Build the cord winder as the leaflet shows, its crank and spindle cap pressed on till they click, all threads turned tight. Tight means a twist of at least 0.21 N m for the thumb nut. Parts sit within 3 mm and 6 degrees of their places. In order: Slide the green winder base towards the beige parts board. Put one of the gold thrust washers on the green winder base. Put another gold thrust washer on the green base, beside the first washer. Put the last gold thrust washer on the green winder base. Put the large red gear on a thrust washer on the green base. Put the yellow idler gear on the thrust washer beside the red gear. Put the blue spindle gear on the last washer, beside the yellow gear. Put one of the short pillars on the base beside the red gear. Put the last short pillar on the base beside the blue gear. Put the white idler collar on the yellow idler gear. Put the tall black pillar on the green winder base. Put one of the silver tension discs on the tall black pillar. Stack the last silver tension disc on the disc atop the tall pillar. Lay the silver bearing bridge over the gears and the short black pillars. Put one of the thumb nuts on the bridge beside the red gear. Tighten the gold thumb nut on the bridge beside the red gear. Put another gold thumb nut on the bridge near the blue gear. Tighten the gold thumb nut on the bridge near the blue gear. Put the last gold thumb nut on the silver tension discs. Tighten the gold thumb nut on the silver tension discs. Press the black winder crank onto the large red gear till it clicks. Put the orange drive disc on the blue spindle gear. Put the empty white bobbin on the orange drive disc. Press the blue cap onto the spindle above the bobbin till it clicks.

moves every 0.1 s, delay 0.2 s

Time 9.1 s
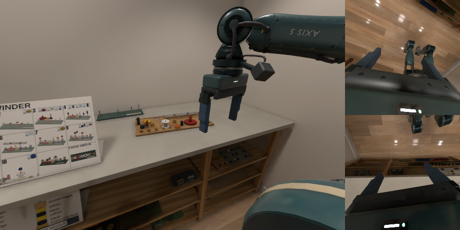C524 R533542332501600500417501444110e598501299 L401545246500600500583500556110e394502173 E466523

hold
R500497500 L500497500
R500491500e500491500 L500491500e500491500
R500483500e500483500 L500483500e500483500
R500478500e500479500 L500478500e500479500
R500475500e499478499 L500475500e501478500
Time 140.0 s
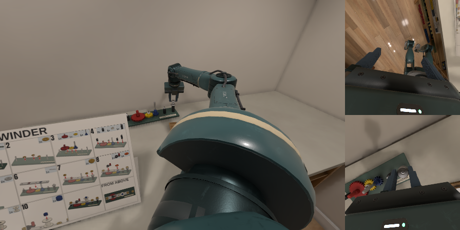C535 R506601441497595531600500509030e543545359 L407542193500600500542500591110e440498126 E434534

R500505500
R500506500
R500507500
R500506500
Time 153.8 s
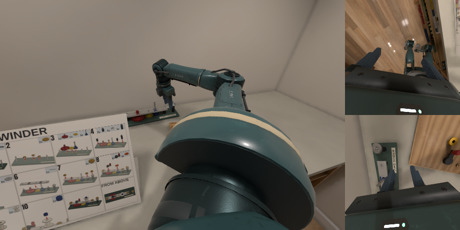C535 R505595411516597518556506417041e557539353 L407542193500600500542500591110e440498126 E434534

R558510480500490497500e541480465
R558510480500490497500e537482463
R557509480500490497500e533486462
R557509480501490497500
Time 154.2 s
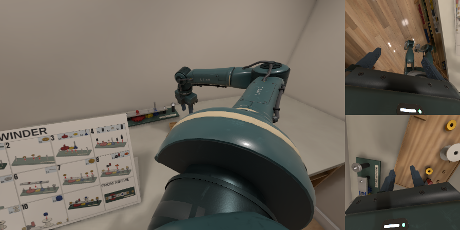C535 R531600401517596520568503427041e575530338 L407542193500600500542500591110e440498126 E434534

R558509480501491497500
R554511482501491498500e521491461
R547514484501492498500e516498468
R534517488500494498500e510502480
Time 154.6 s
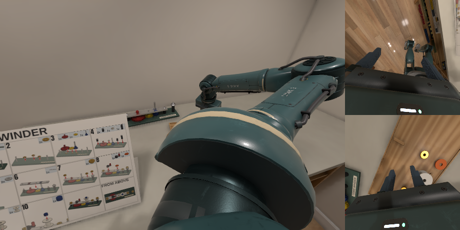C534 R559605391517595525579501439041e587525320 L407542193500600500542500591110e440498126 E434534

R520518494e505505492
R508516498e501504500
R502512499e500503502
R501506500
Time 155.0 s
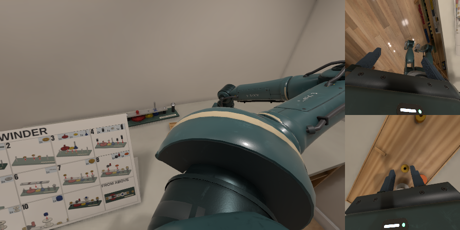C535 R569612387517595526583500444041e590526314 L407542193500600500542500591110e440499126 E434534

R500502500
hold
hold
R500500501500499500500
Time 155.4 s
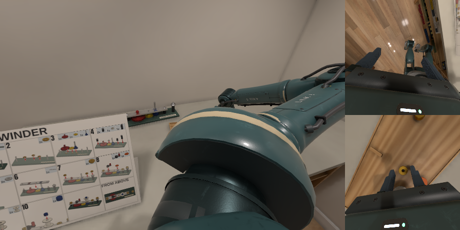C535 R569615387517595525583500444041e590527315 L407542193500600500542500591110e440498126 E434534

hold
hold
hold
R501503500
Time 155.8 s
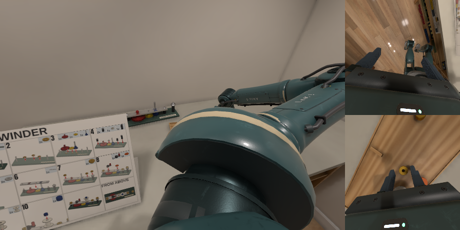C535 R569615387517595526583500444041e589527315 L407542193500600500542500591110e440498126 E434534

R501507500
R501510501
R501512501500500500493
R500510500
R500506500500500500476
